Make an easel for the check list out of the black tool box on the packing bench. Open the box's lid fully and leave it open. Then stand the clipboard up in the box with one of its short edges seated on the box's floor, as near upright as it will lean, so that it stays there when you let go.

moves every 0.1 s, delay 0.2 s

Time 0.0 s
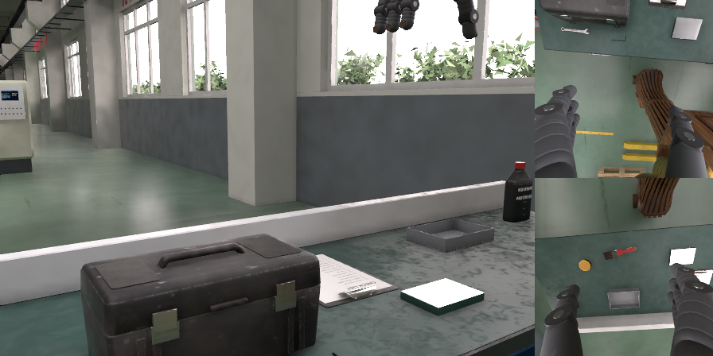C509 R699492552500600500415500448126t500425645i523574647m500574647r477574647e754405493 L557475420500600500585500552126t500576645i523426647m500426647r477426647e558442338

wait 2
L500501501
L499502504501500499500
L498504506
L497506509502500499500
L497508511503500498500
L497510513503500497500
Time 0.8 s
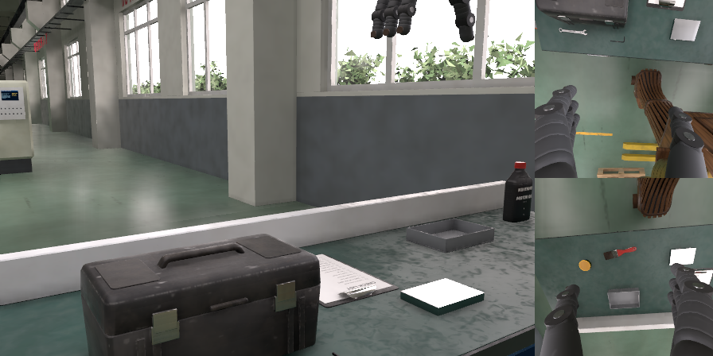C509 R699492553500600500415500448126t500425645i523574647m500574647r477574647e754405493 L556476423501600502585498552126t500576645i523426647m500426647r477426647e557442340

L496512516503500497500
L495513518504499497500
L496515520505499497500
L496518522505499496500
L495520523506499495500
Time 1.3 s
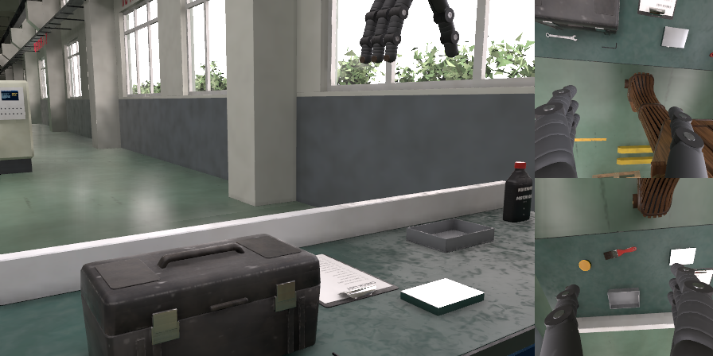C509 R699492553500600500415500448126t500425645i523574647m500574647r477574647e754405493 L554484432507599509584489553126t500576645i523426647m500426647r477426647e552445344

L495522524506498495500
L495524525506498495500
L496526526507497495500
L497528526508497494500
L497530526507496493500
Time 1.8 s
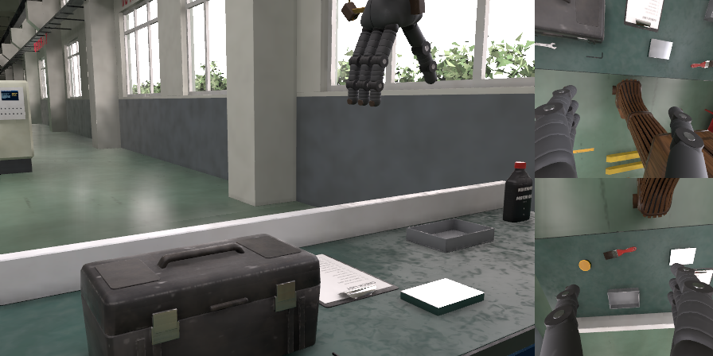C509 R698492553500600500415500448126t500425645i523574647m500574647r477574647e754405493 L551497446517597520581475554126t500576645i523426647m500426647r477426647e545452350

L497532526507495493500
L498534525508495493500
L499535524508494493500
L499537522508493493500
L499539520508492493500e493532503
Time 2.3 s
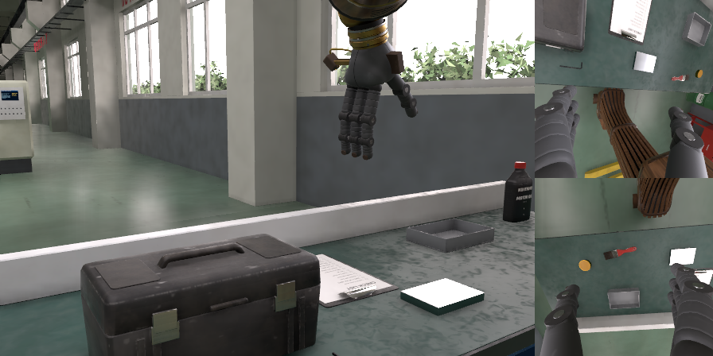C509 R699492553500600500415500448126t500425645i523574647m500574647r477574647e754405493 L550515460528589535571456555126t500576645i523426647m500426647r477426647e539464354

L499541519508491492500e497523502
L500542515507491492500e500524500
L501542513507489492500e501529498
L500541511507487491500e503528495
L499540509508485489500
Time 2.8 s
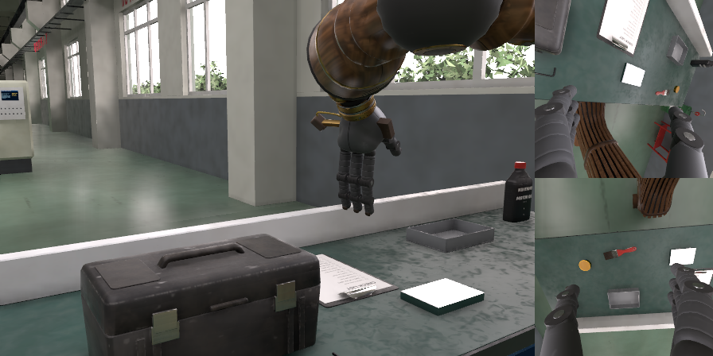C509 R699492553500600500415500448126t500425645i523574647m500574647r477574647e754405493 L550538470534578552553438559126t500576645i523426647m500426647r477426647e537482355

L496537507508481487500
L493532506508478485500
L489526506508476485500
L485520505509475486500
L481515503510476488500
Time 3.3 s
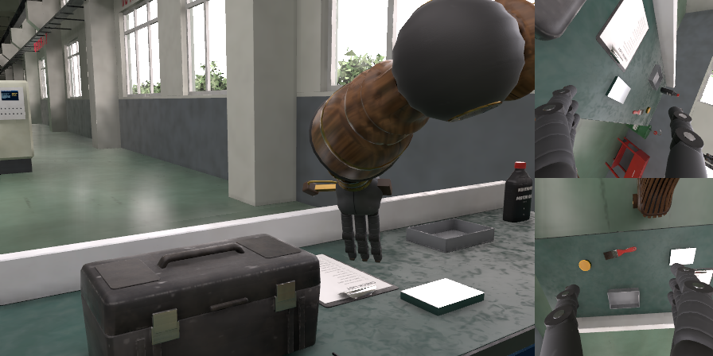C509 R698492553500600500415500448126t500425645i523574647m500574647r477574647e754405493 L547557475528560575511420560126t500576645i523426647m500426647r477426647e541495350

L479511501511476491500
L479508499511477494500
L480506496511479497500
L481504493511480501500
L484502490510481503500
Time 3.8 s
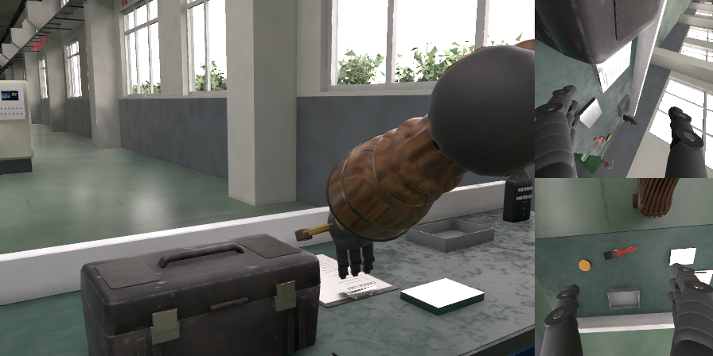C509 R698492553500600500415500448126t500425645i523574647m500574647r477574647e754405493 L535563475498540592476411538126t500576645i523426647m500426647r477426647e547504344

L487500488510482505500
L488498485509483508500
L490497483507484509500
L492495481507484510500
L494494479506484510500
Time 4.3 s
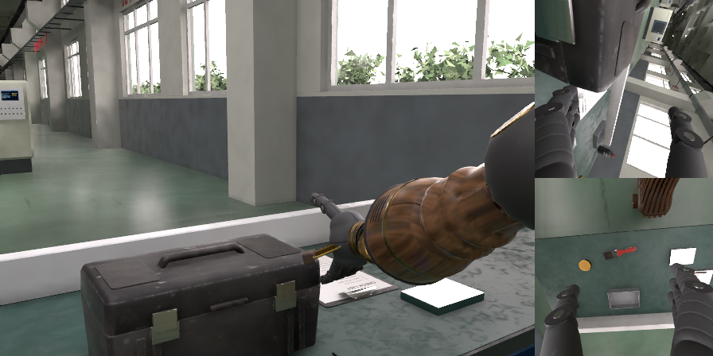C509 R699492553500600500415500448126t500425645i523574647m500574647r477574647e754405493 L527562468464521591478403514126t500576645i523426647m500426647r477426647e557513338

L495493478505484509500
L496493477504484509500
L496493475503485509500
L497493475502485508500
L498494476502486507500
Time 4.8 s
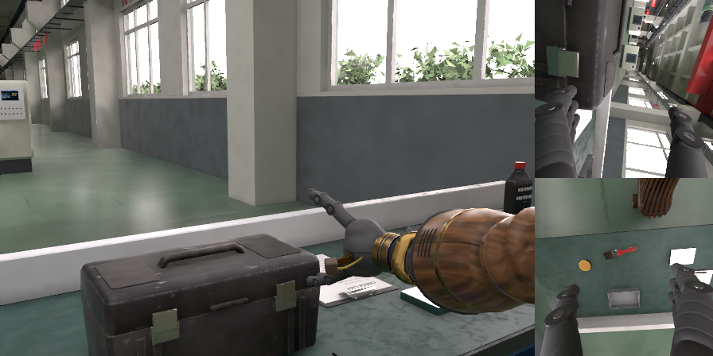C509 R699492553500600500415500448126t500425645i523574647m500574647r477574647e754405493 L523558455436505577493400501126t500576645i523426647m500426647r477426647e568520332

L499494476502487506500
L499494477501487505500
L500495478500488505500
L501495480500489505500
L501495482500491504500
